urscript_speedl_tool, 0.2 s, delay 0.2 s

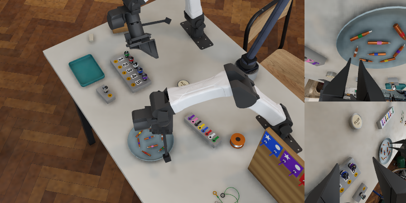R -14 1048 984, 26 76 -59, 21 -64 -74, 75. L 11 1122 663, 1 88 48, -100 0 3, 19. Camera 1162, -2 81 58, 100 2 0

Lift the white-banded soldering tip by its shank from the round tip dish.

speedl(in_tool([0.000, 0.000, 0.000, 0.00, 0.00, 0.00]), a=5) # right
rq_move(0) # right
speedl(in_tool([0.015, 0.003, 0.032, 0.01, -0.01, 0.00]), a=5) # left
rq_move(188) # left
